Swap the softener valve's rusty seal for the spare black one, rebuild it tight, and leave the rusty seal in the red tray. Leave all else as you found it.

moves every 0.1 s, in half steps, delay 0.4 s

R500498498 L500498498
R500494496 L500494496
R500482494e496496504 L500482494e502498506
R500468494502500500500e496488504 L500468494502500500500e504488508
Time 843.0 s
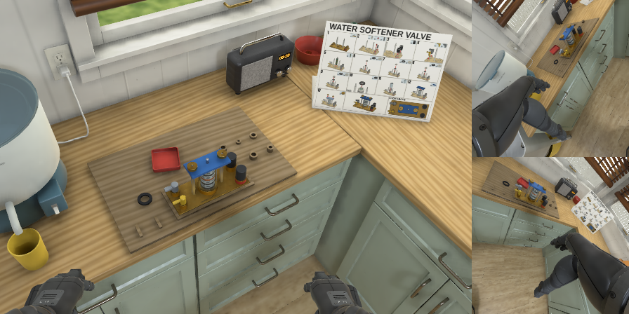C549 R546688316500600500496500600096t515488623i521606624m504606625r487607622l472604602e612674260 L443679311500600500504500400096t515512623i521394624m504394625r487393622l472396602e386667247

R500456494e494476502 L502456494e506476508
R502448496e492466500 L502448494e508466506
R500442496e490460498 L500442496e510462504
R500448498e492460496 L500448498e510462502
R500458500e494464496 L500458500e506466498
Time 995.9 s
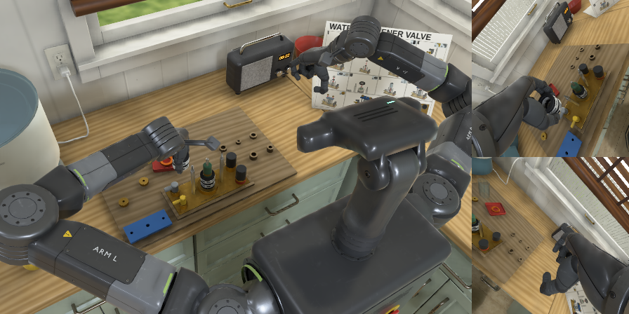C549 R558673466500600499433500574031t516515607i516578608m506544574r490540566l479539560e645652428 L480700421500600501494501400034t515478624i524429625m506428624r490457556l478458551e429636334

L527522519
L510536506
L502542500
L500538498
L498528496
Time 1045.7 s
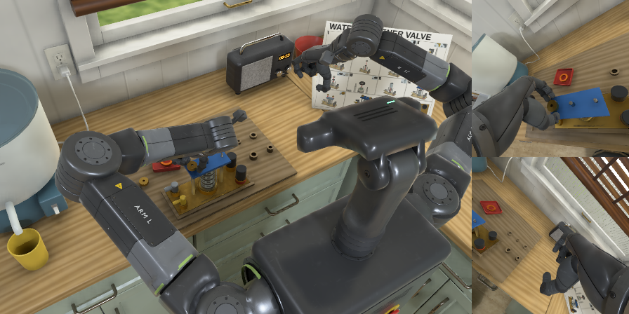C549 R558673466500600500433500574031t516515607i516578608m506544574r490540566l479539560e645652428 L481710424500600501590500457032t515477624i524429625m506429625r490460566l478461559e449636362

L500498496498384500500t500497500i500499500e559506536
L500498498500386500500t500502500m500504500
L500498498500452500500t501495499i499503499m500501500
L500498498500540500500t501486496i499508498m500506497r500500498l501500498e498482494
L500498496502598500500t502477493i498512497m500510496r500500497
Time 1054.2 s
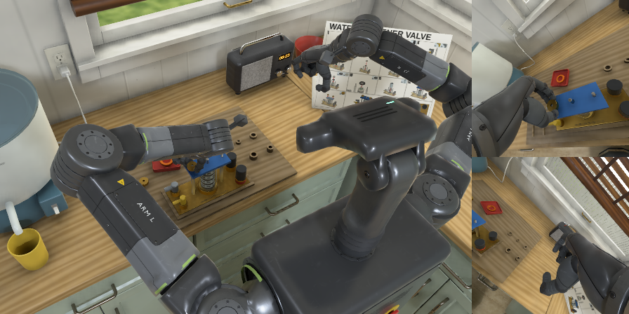C549 R558673465500600500433500574031t516515607i516578608m506544574r490540566l479539560e645652428 L482711424500600500556500417019t515470624i524436625m506436625r491460558l479460553e443630353

L502496498502564500500i499499500m500499500
L502498498500558500500t500501500i499498500m500498500
L500498498500524500500t500501500i500498500m500498500e486524492
L498498496500480500500t500503500i500496500m500497500e486530496
L498498496500450500500t499504500i500495500m500496500r499500503l500500503e490536504
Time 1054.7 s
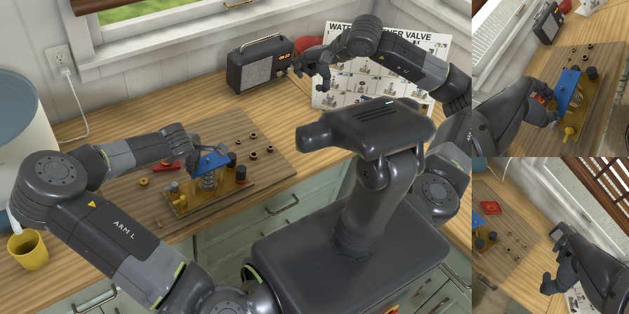C549 R558673466500600500433500574031t516515607i516578608m506544574r490540566l479539560e645653428 L482711424500600500481500402022t515472624i524435626m506435625r491461558l478460552e435630341

L500498498502438500500
L502498498502422500500t500502500r499499506
L502496498500410500500l500500502
L502498498500398500500
L502500498500388500500r500500502l501500502
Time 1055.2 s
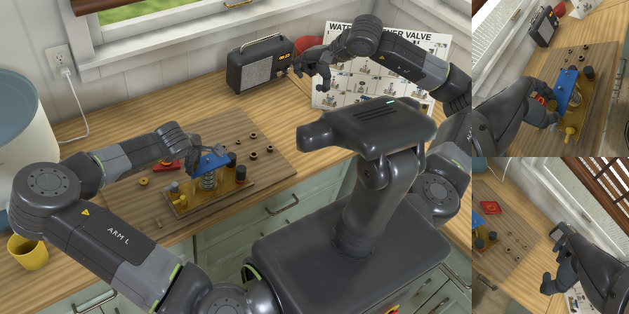C549 R558673466500600500433500574031t516515607i516578608m506544574r490540566l479539560e645653428 L481711424501600500504500400032t515477624i524430626m506430625r490461561l478461555e432637341

L500498498500384502500r500500502
L500498498498384502500t500499500i500502500l501500503
L500498498498384500500t500495500i500506500m500504500
L500500496498384500500
L500500496496384500500t500495500i500506500m500504500e568514554
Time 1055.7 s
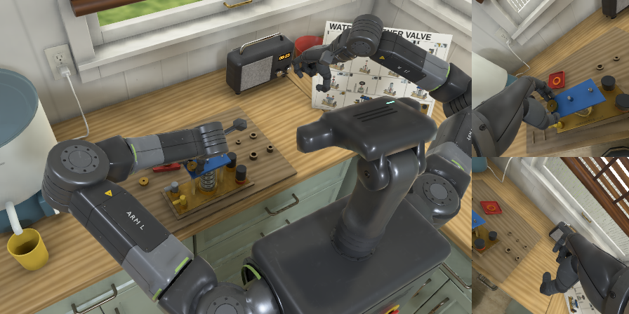C549 R558673466500600500433500574031t516515607i516578608m506544574r490540566l479539560e645652428 L482711424501600501578500437033t515477624i524429626m506430625r490460565l479461557e444637358

L500500496496386500500t500496500i500504500m500505500e567500544
L500496496498384500500t500501500i500501499e563498538
L500496498500384500500t501495498i499504498m500502499
L502498498500442500500t502485495i499509497m500505497r500500497l500500498
L502500496500534500500t503477492i498513496m499510495
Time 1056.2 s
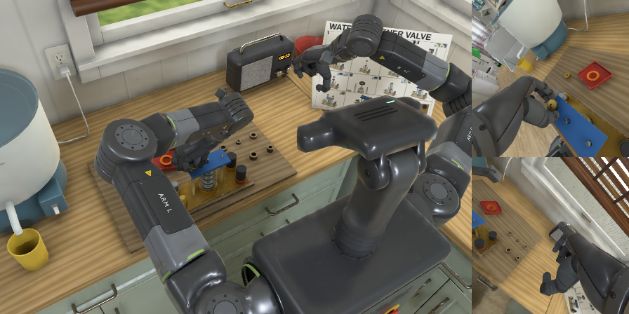C549 R558673466500600500433500574031t516515607i516578608m506544574r490540566l479539560e645652428 L481711424500600500590500545022t515472625i524435626m506434625r490460566l479461560e461640373

L502498496502596500500t502478492i498514496m499511495r500500497l501500497
L500496496502616500500t501479493r500500497l501499497
L500496494500618500500m500510496r500500497
L500498494500620500500r500500497l500500498
L500498496500620500500t500479493r500500497l500500498
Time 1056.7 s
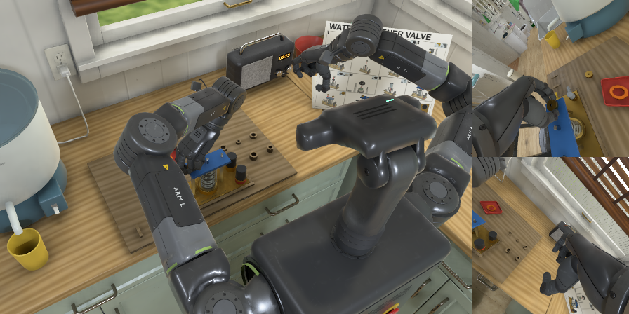C549 R558673466500600500433500574031t516515607i516578608m506544574r490540566l479539560e645652428 L482711424500600501591499542019t517470623i524436625m506435624r490460563l479461557e464639374

L500496496500618500500
L500496496502620500500r500499497l500499498
L500498496502620500500
L498498494502618500500
L498496496502614500500i498511497r500499499l500499498
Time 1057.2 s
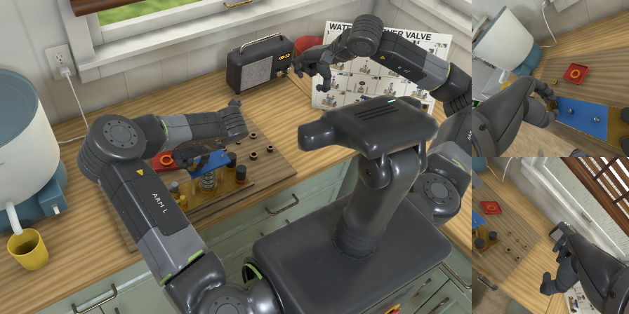C549 R558673466500600500433500574031t516515607i516578608m506544574r490540566l479539560e645652428 L482711424501600499582499443019t516470624i524437625m506435624r490460559l479460554e450632362

L498498496502602500500t500488496i499506498m500505498l500500499e464496441
L498498496504584500500t500499500i500501500m500501500r500500501l500500501
L498498496504570500500t500501500i500499500m500499500r500501501
L498498496502564500500t500501500i500499500m500498500l500500501
L500498498502532500500t499501500i500498500m500497500
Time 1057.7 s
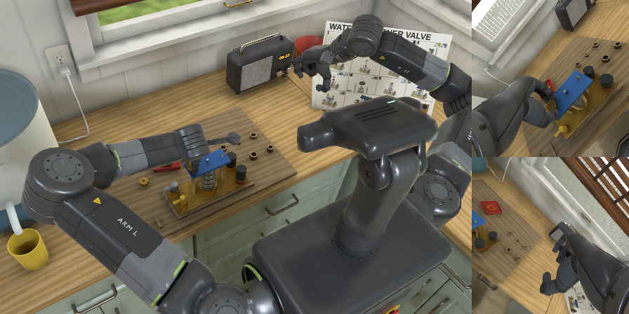C549 R558673465500600500433500574031t516515607i516578608m506544574r490540566l479539560e645652428 L482711424501600499508498400019t516471624i524437625m506435624r490459557l478459551e435633344

L500498498502486500500t499502500i500498500m500497500e494510496
L502496496502452500500t499504500i500496500m500497500e494524504
L502496496500440500500m500499500
L500496498500426500500i499496500m500499500r500500502l500500502
L500498498500410500500r500500504l500500503
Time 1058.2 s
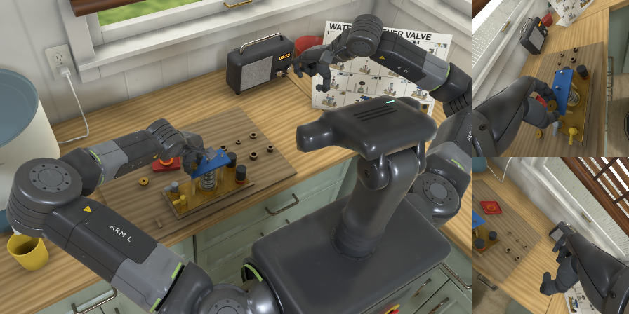C549 R558673466500600500433500574031t516515607i516578608m506544574r490540566l479539560e645652428 L481711424501600499475500403025t516474624i525435625m506432625r490460558l478459553e433634340

L502498498500398502500m500499501r500501504l501502505
L502498500500392502500i500499500r500500502
L502498498500386502500r500500502l501501503
L502498498500384500500r500500502e573504578
L500498496498384500500t500496501i500506500m501505500r500500504l500500502
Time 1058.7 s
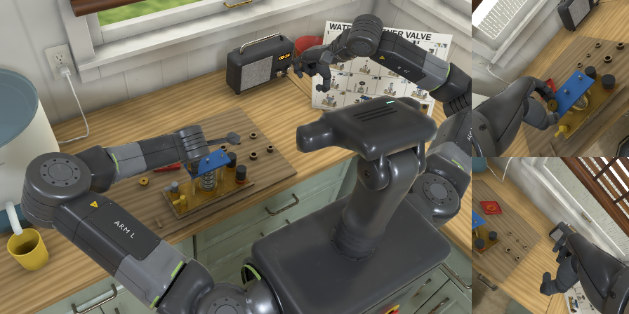C549 R558673466500600500433500574031t516515607i516578608m506544574r490540566l479539560e645652428 L481711424501600500544499410032t515477624i524430626m506430625r490460562l478460556e438636349

L500498496498384500500
L500498496498384500500t500496500i500506500m500505500
L500500496496384500500t500494500i500505500m500505500e564514546
L502500496498384498500t500496499i500502499m500502499e559508538
L502498498500386500500t501488497i499506498m500505498r500499498l500500498e551508530
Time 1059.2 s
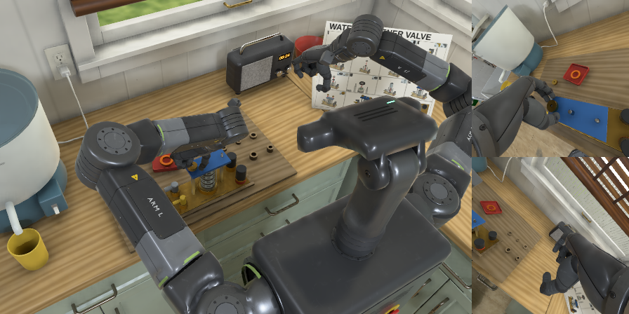C549 R558673466500600500433500574031t516515607i516578608m506544574r490540566l479539560e645652428 L482711424501600501600499502025t515474625i524434626m507433626r490460566l479461560e454638368

L502498498500436500500t503480493i498510496m499510495r500500497l501500497
L500496498500524500500t503477492i498513496m499512495
L500498496500590500500i497514496m499513495r500500497l501499497
L500496496502614500500r500500497
L498496496502618500500l500500498
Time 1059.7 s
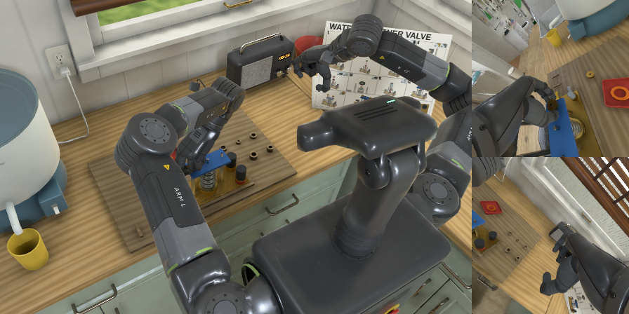C549 R558673466500600500433500574031t516515607i516578608m506544574r490540566l479539560e645652428 L482711424500600500568500573020t515470624i524435625m506435625r491460564l479461558e467641376

L500496498500616500500r500500497l500500498
L500496498500614500500
L500496498502616500500t500478492m501510496r499500497l500499498
L500496498502616500500
L500498498502616500500
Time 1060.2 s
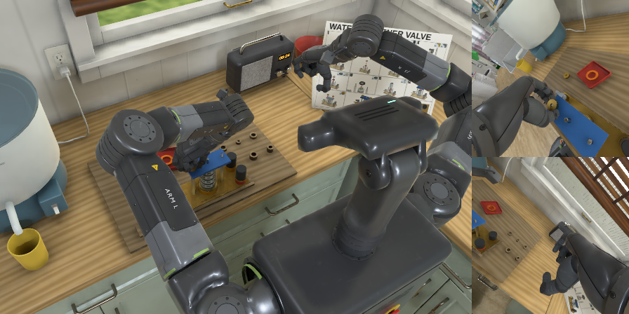C549 R558673465500600500433500574031t516515607i516578608m506544574r490540566l479539560e645652428 L482711424500600500598500482019t517470624i523436626m505436625r491460560l479460554e458633368

L500498498500614500500t500477492i499513496r500499498l500499498
L500496496500608500500t500479493i499511496m500509496e446508428
L500498496502598498500t500487496i499507498m500506498r500499499l500500499e466496443
L502498498502580498500t500498500i499501500m500501500r500501501l500501501
L500496498502568498500t501501500i499499500m500499500
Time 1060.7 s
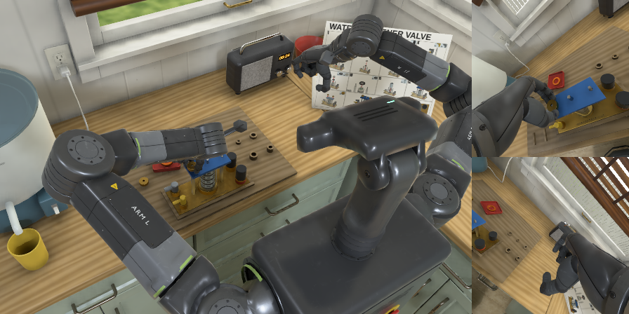C549 R558673466500600500433500574031t516515607i516578608m506544574r490540566l479539560e645652428 L481711424500600500543500410019t515471624i523436625m506436625r490460558l478459552e440631350

L500498498500562500500t501501500i499498500m500499500
L500498498502548500500t500501500i500498500m500498500
L500498498502526500500t500502500i500497500m500498500
Lt499505500i500495500m500495500r500500502l501500502
Lr500500503
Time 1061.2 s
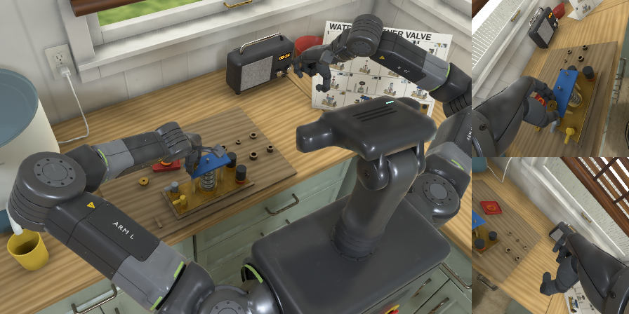C549 R558673466500600500433500574031t516515607i516578608m506544574r490540566l479539560e645652428 L482711424500600500474500404023t516473624i523435626m506434626r490460558l478460552e434631341

Li500497500r500501504l501501505
Lt499500500r500499505
L500498496500490500500l500501504e496508498
L500498494498466500500t500499500r500499503e494516500
L500498496496446500500r500500502l500500502e492530506
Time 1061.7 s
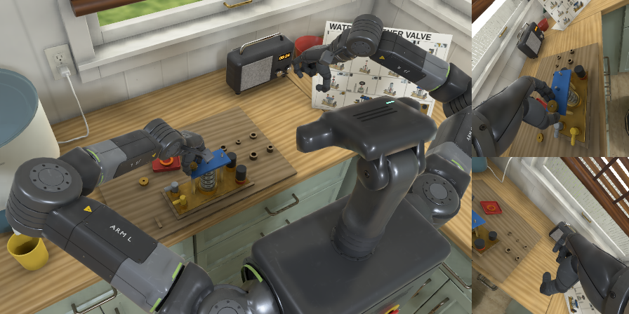C549 R558673466500600500433500574031t516515607i516578608m506544574r490540566l479539560e645652428 L482711424501600500463501407033t515478625i523429626m506429626r490461561l479460555e433633340

L500498498498438500500
L500498498498426500500
L502498498498410502500
L502498498498398502500
L502498498500390502500
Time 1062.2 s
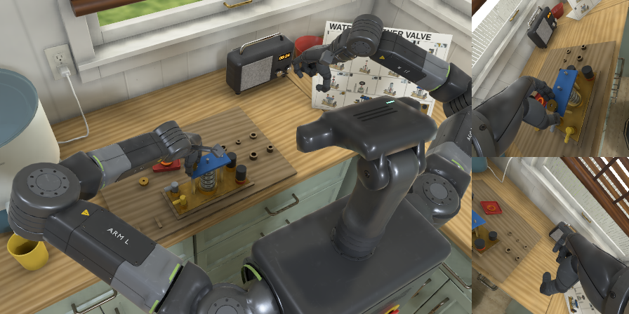C549 R558673466500600500433500574031t516515607i516578608m506544574r490540566l479539560e645652428 L481711424501600498501498400033t515477625i523429626m506429626r490460566l479461560e432637341

L500498498500386504500
L500498498498384504500
L500498498496384502500t500494500i501506500m500506500
L500498496498384502500
L500500496498384502500i500506500m500506500e566524556
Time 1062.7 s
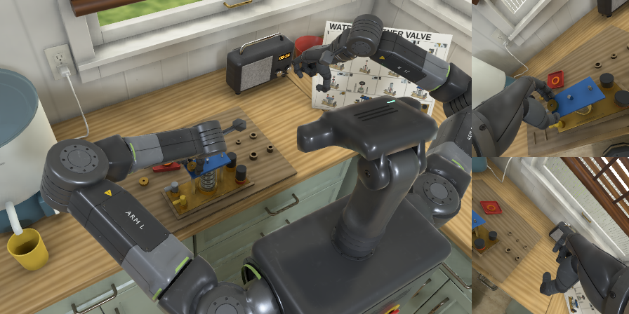C549 R558673466500600500433500574031t516515607i516578608m506544574r490540566l479539560e645652428 L482711424501600499576498434033t515477625i523429626m506429626r490460566l479461560e444636358

L502500496498384502500i500505500m500505500e568512548
L500498496498384502500t501492498i499504499m500504498l500500499e563510542
L500496496498384502500t502483495i499508497m499508496r500500497l500500497e555508532
L502498496498428500500t503475491i498511495m499511494l501500497
L500498498500514500500t503477492i498511496r500500497
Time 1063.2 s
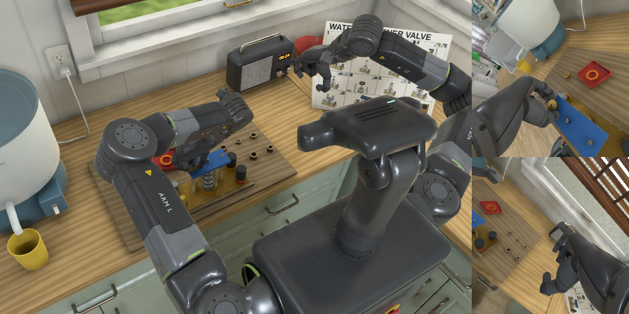C549 R558673466500600500433500574031t516515607i516578608m506544574r490540566l479539560e645652428 L481711424501600499595500532023t515473625i524435626m506435626r490460566l479461560e461640373

L500496496502584498500t502477492i498513496m500512495r500500497l501499498
L500496494502612498500l501499498
L498496496500616498500m500511496r500500497l500500498
L498496498500616498500r500500497l500500498
L500496498502616498500
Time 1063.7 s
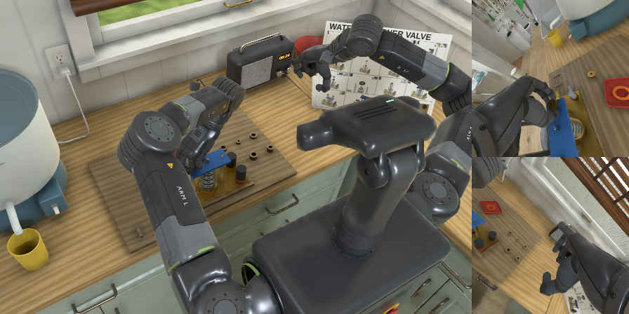C549 R558673466500600500433500574031t516515607i516578608m506544574r490540566l479539560e645652428 L482711424501600498584501554019t516470624i524435625m506436625r490460562l479461556e465638375

L500496498502616496500r500499497l500499498
L500496498502616496500
L500498496502614498500
L500498496502614498500t501477492r499499499l500499499
L500496496500608498500
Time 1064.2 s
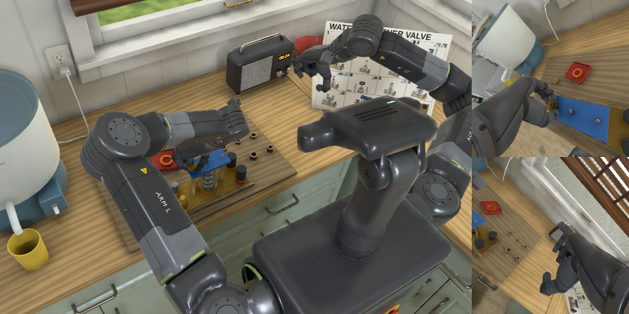C549 R558673466500600500433500574031t516515607i516578608m506544574r490540566l479539560e645652428 L482711424501600498584498446019t515470624i524436625m506436625r491460558l479460553e451631362

L502498496500602498500t500485496i498508498m500507498e456508439
L502498496500586496500t500496499i500502499m500502499r501500500l500501500e477494459
L502498496500570496500t500501500i500499500m500499500l500501501
L500498496502562498500t501501500i500499500m500499500
L500498498502534498500t501502500i500498500m500499500
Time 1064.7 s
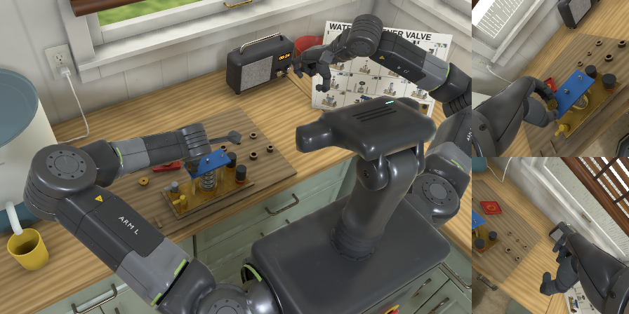C549 R557673466500600500433500574031t516515607i516578608m506544574r490540566l479539560e645652428 L481711424500600497510498401019t515470624i524436625m506436625r490459557l478458552e435633344

L500498498500488500500t500502500i500497500m500498500e494518500
L502498496498452500500t500505500i500495500m500495500r499501502l501500501e494526506
L500498496500434500500m500495499l500500503e494544514
L498498498500418502500t500503500m501496499r499501506l500501503e507536532
L498500500500402504500m501499500r500500504
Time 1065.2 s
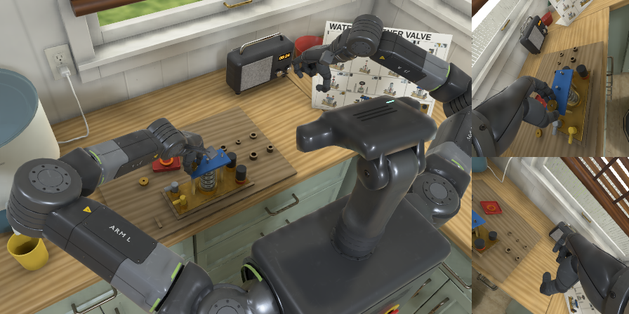C549 R558673466500600500433500574031t516515607i516578608m506544574r490540566l479539560e645652428 L482711424500600498474498403025t516473624i524433625m506433626r491459557l478459552e433634341

L502498500500390504500i499500500r500500503l500500502
L502496500500384504500r500500502l501500502
L502498498498382504500r500500502e575492586
L500498498498382504500t499498500i500502500m500502500r500500503l501501503e581494581
L500498498498384504500t499495500i500505500m500505500r500500503
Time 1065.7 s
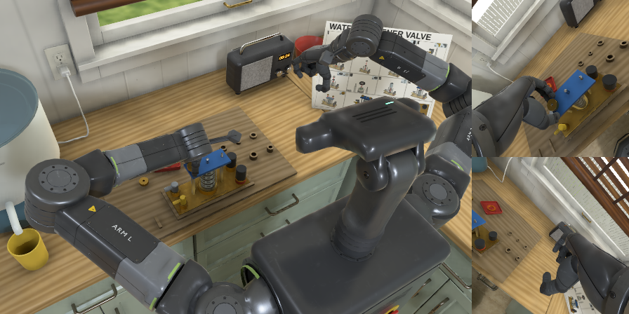C549 R557673466500600500433500574031t516515607i516578608m506544574r490540566l479539560e645653428 L481711424501600498549498413033t516477624i524429625m507428625r490460562l478460556e437640350

L500498496498384502500e568518560
L500500496498384502500t500496500i500505500m500505500e572504552
L500498496498386502500t500496500i500501500m500505500e573488544
L500496498498384504500t501498500i500501500m500501500
L500496498498390502500t501489497i499505498m499504498r500499498l500500499
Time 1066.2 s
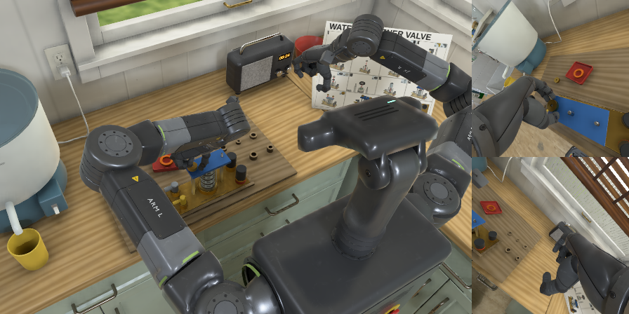C549 R558673466500600500433500574031t516515607i516578608m506544574r490540566l479539560e645652428 L482711424501600499600499500025t515473624i524433625m507432625r490460566l479461559e455641369

L500498496500460500500t503481494i499510497m499509496r500500497l500500497
L498498496500550498500t503477492i498513496m499511495l501500497
L498498496502602498500r500500497
L498498496502616498500t502478492i498513496m500510496r500500497l501499497
L498498496502616498500
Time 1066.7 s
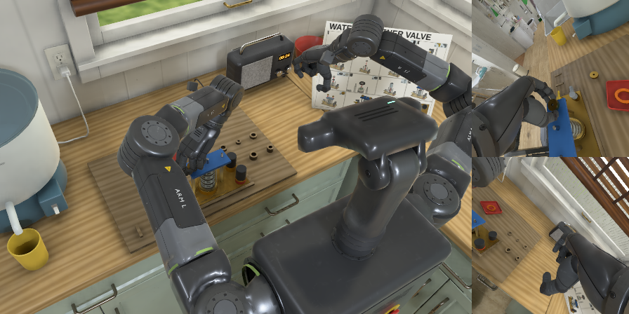C549 R558673466500600500433500574031t516515607i516578608m506544574r490540566l479539560e645653428 L482711424501600498566501575020t515470624i524434625m506435625r490460565l479461558e466644377

L498498498502614498500r500500497
L498496498502616498500r500500497l500500498
L500496498500614498500
L500498498500616498500r500499497l500500498
L500498498502616498500
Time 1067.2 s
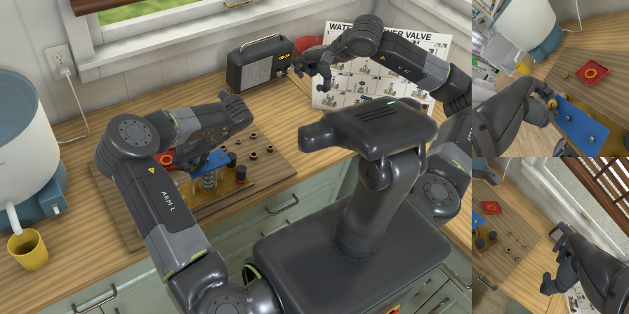C549 R558673465500600500433500574031t516515607i516578608m506544574r490540566l479539560e645653428 L482711424501600498599499486019t515470624i524435625m506436624r490460561l479460554e455635367

L500498498502610496500
L502498498502608496500t502481494i498510497m500508497l500499499e448508430
L502498496502596498500t501491498i499505499m500504499e468496447
L502498496502580498500t500501500i501500500m500501500l500500501
L502498496500568498500i500499500m500499500l500501501
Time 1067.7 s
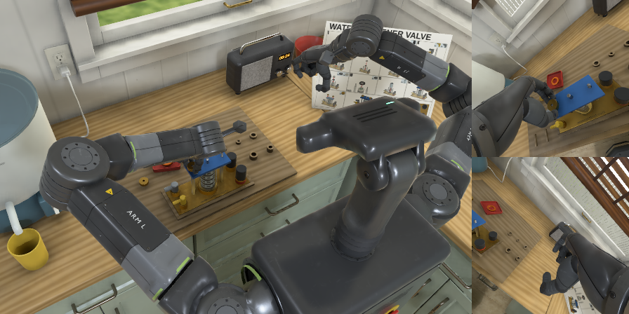C549 R557673466500600500433500574031t516515607i516578608m506544574r490540566l479539560e645653428 L481711424500600498539498408019t514470624i524435625m506436624r490459557l479460552e438635349

L502498498500556498500t500501500i500498500m500498500
L502498496500512498500t500502500m500498500e492516494
L502498496500466500500t500503500i500497500m500497500e494522502
L500498496500440502500t501505500i500497500m500496500r500501502l501500502e500518512
L498498500500426502500t501504500i500497500m500496500r500501506
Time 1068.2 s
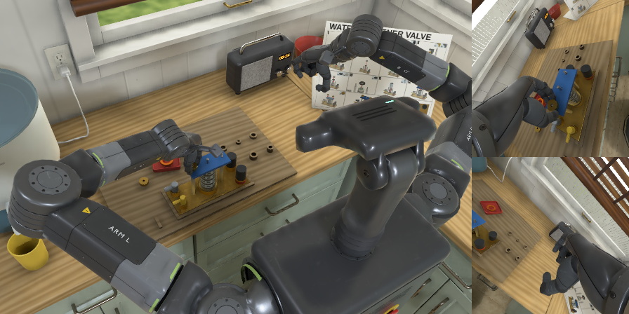C549 R558673466500600500433500574031t516515607i516578608m506544574r490540566l479539560e645652428 L482711424501600498469498405024t514473624i524433625m506433625r490459557l478460552e432636340

L500498500500412502500l501501505
L502498500500400502500m500499500
L500498500500392504500m500501500r500500502
L500498498500388504500r500500502l500500502
L500498498498386504500e575500582
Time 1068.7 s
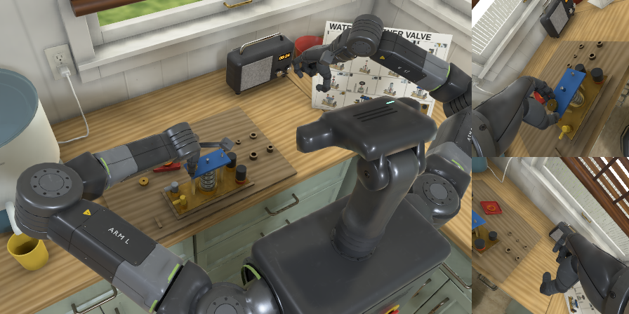C549 R558673466500600500433500574031t516515607i516578608m506544574r490540566l479539560e645652428 L482711423501600498531497405033t515477624i524430625m506428625r491460562l479461556e434638345

L500498496498384504500r500500502
L500498496498384504500l500500501
L500498496498384502500e568520558
L500498496498384502500e570508550
L500498496498384502500t500496500i500504500m500504500e565504542
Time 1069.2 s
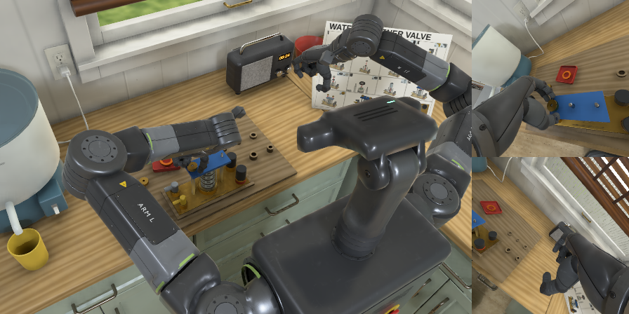C549 R558673466500600500433500574031t516515607i516578608m506544574r490540566l479539560e645652428 L482711424501600499594499466033t515477624i524429625m506429625r491460565l479461559e450638364

L500498498498384502500t500495500i500505500m500505500e559502532
L500498498498400502500
L498496498500442502500t500496500i500505500m500505500
L498498496500480500500t500496500i500501500m500504500e500514502
hold
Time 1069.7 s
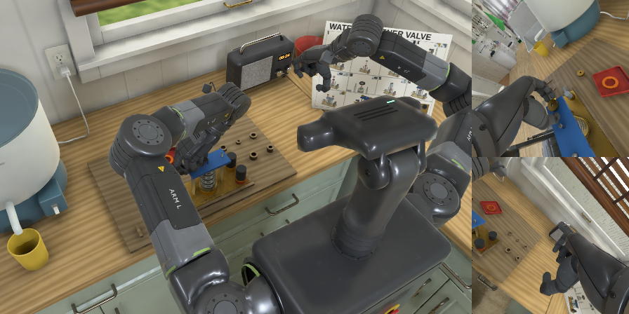C549 R558673466500600500433500574031t516515607i516578608m506544574r490540566l479539560e645652428 L482711424501600498569501572026t515474624i524433625m506433625r491460566l479461559e466641376

Lt501494499i499504499m500503499
L500498498502508500500t502486496i499508498m500506497r499499498l500499498
L500498498504530500500t502484495i499509498m500507497r500500497l501500497
L500498498506550500500t502482494i498510497m500508496l501499497
L498498498504558500500t501482494r500500497l501499497
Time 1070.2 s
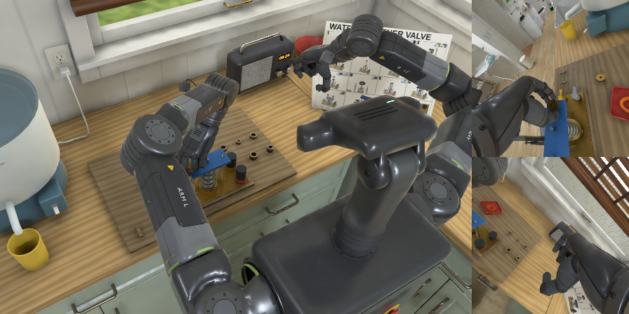C549 R558673466500600500433500574031t516515607i516578608m506544574r490540566l479539560e645652428 L482711424500600498556501583022t515472625i524434626m506436626r491460566l479461559e468643377

L498498498502560500500r500500497l501500498
L498498500500560500500t501481494i499511497m500509497l500500498
L498498500500558500500r500500497l500500498
L500498498502558500500t501479493i499512496m500510496l500500498
L500498498502560500500t502476491i498513496m500512495r500499497l500499498
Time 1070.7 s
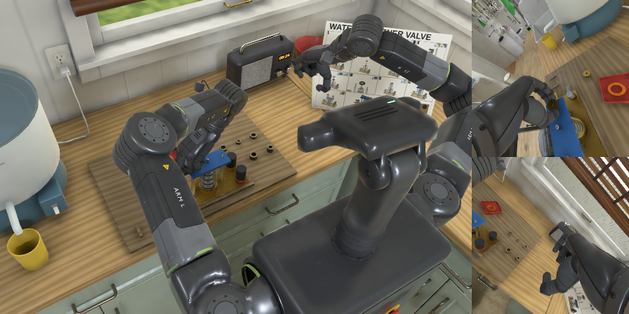C549 R558673465500600500433500574031t516515607i516578608m506544574r490540566l479539560e645652428 L482711424500600501585499553019t516470624i523435625m506436625r490460561l479460555e464639374

L500498498502560500500t503475490i497514495l500499498
L500498500500560500500t503475491i497513496
L500496500500560500500t503477491r499499499l500499499
L500496498502560500500t503479493i499511497m500510496
L500498498502560500500t503476491i499512496m499511495r499499499
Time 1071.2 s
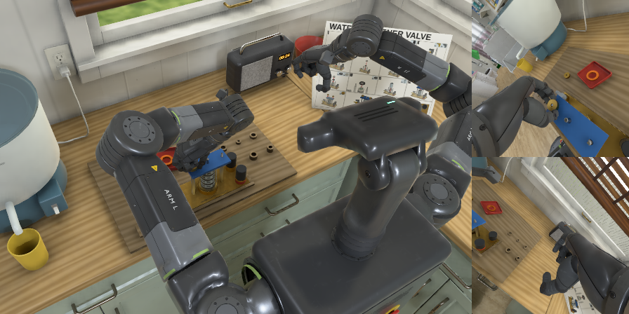C549 R558673466500600500433500574031t516515607i516578608m506544574r490540566l479539560e645652428 L482711424500600501600500502019t514470624i524436625m506436625r491459557l479459552e459634369

L500498500502560500500t503475490i498514495m499512494r500498499
L500498500500558500500m500512495
L500496498500558500500i498513496
L500496498502558500500e465494459
L500496500502560500500t503475491i498512496
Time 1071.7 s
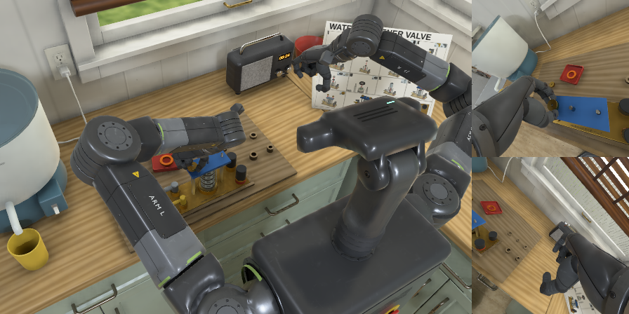C549 R558673466500600500433500574031t516515607i516578608m506544574r490540566l479539560e645652428 L482711424500600501587500450018t515470624i524436625m505437625r490458556l478458551e450631362

L500496500500560500500t503476491m499511495
L500496498500560500500t504474490i497512496m499512495
L500498498502560498500
L500498498502560498500t503478492i498510496m500509496
L500496498500560500500t502477492i498511496e481498469
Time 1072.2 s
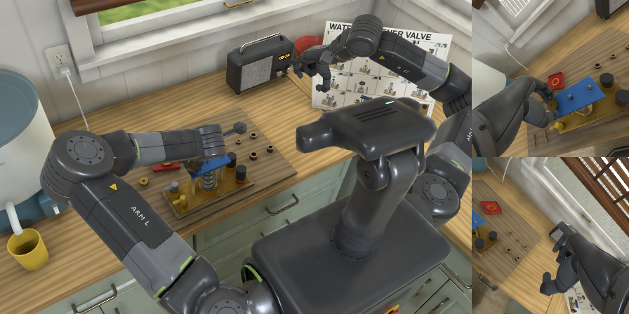C549 R558673465500600500433500574031t516515607i516578608m506544574r490540566l479539560e645652428 L481711424500600500549500413019t514470624i524437625m506437625r490457556l478458551e441631351

L502496500500552500500t501476491i498512496m500510496
L502496500502530500500t500476491i498513496
Lt500474490i499514496
hold
Lt499474490
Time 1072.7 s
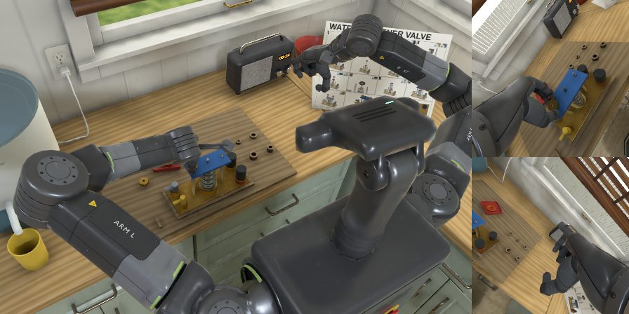C549 R557673466500600500433500574031t516515607i516578608m506544574r490540566l479539560e645652428 L481711424500600500499500400019t517471624i523436625m505438624r490457556l478458551e435631343

L502496498500504500500
L502496498498520500500
L502496500498530502500
L502496498500522502500t499475491i497512496
L502496498
